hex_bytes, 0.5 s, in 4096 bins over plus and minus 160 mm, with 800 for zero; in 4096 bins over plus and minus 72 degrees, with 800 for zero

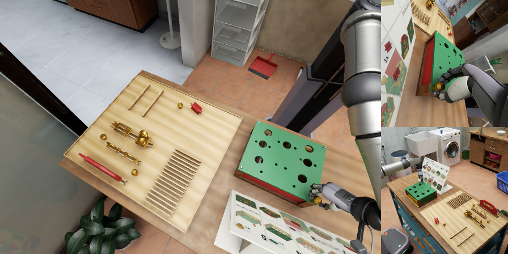R 374 631 87, 0 100 0, -50 0 87, 19, tips 11 22 105, 20 53 105, 6 54 106, -8 36 48. Base. Camera 748, -2 88 48, 100 3 0

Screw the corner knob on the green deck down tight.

8097FD7FD80180231CA7E7ED71F83280D87B81280288A81F800800800800800800
